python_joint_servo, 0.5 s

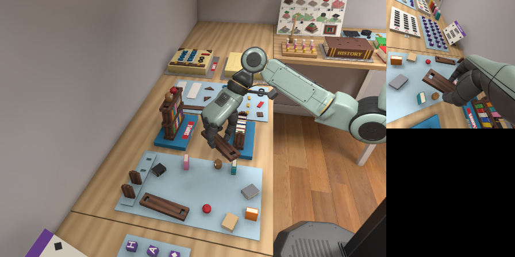R joints 24 10 102 34 -92 -55, 569 -85 140, 2 2 -100, 78 62 2, 20, tips 20 28 148, 20 82 150, 8 53 76, -13 51 68. Torso joints 799. Camera 582 487 690, 9 -75 -66, -100 -9 -3
arm.servo_j([0.423, 0.181, 1.785, 0.586, -1.611, -0.962])
arm.gripper.move(0.020)
arm.move_thumb(0.020, 0.028, 0.148)
arm.move_index(0.020, 0.082, 0.150)
arm.move_middle(0.008, 0.053, 0.076)
arm.move_ring(-0.013, 0.051, 0.068)
torso.move(0.799)

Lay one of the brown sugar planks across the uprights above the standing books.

arm.servo_j([0.661, 0.036, 1.972, 0.397, -1.476, -0.607])
arm.gripper.move(0.006)
arm.move_thumb(0.021, 0.042, 0.146)
arm.move_index(0.022, 0.068, 0.147)
arm.move_middle(0.008, 0.054, 0.076)
